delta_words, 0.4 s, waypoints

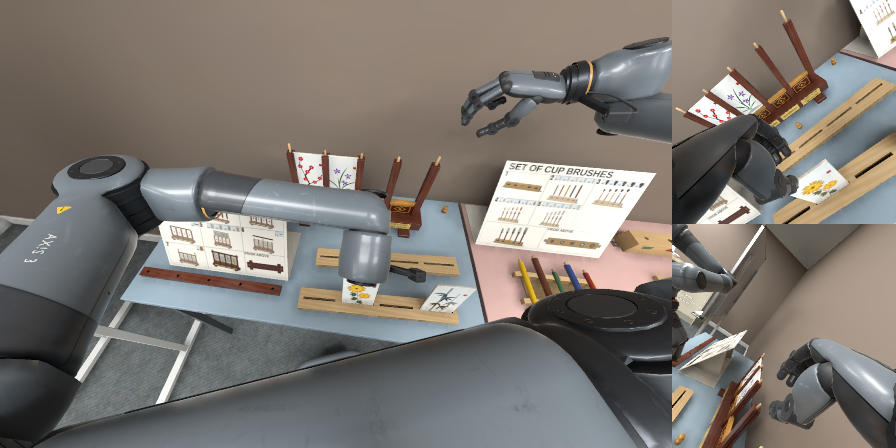R 299 270 450, -47 87 15, -83 -49 27, 31, tips 17 23 124, 26 70 124, 6 70 124, -13 40 67. L 65 499 225, -1 99 -12, -10 -12 -99, 27, tips 17 -25 123, 25 -69 125, 6 -68 125, -13 -40 67. Base. Head -12 55. Camera 723, 0 82 57, 100 0 0

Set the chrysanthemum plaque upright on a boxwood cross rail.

R right 0 tipaway 0t500500500i500500500r500500500 L right 4 down 6 near 9 tipaway 0 open 1t500500500i500500500m500500500r500500500 B500500500
